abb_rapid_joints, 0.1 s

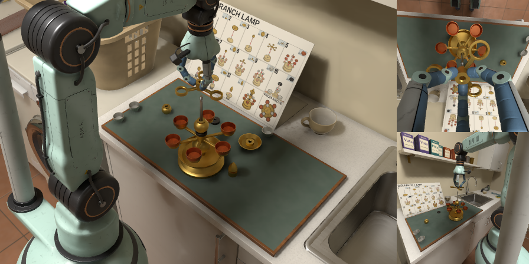R joints 1 -8 103 0 78 -65, 358 -4 317, 0 0 -100, 44 90 0, 20, tips 0 -18 145, 15 8 144, -16 10 145. Torso joints 291. Base. Camera -315 -627 1014, 53 49 -69, 68 -73 0
MoveAbsJ [0.7,-7.6,102.7,0.0,78.1,-64.6], vmax, fine, tool0;
g_MoveTo 19.7;
Set_thumb [0.0,-17.9,144.7];
Set_index [14.6,7.7,144.1];
Set_middle [-16.5,9.7,144.8];
Set_torso [290.9];
Set_base [0.0,0.0,0.0];

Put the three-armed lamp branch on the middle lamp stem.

MoveAbsJ [0.6,-7.2,104.0,0.0,76.5,-64.4], vmax, fine, tool0;
g_MoveTo 5.0;
Set_thumb [0.0,-8.2,139.8];
Set_index [1.9,1.1,137.2];
Set_middle [-2.7,0.8,136.8];
Set_base [-0.1,0.1,0.0];
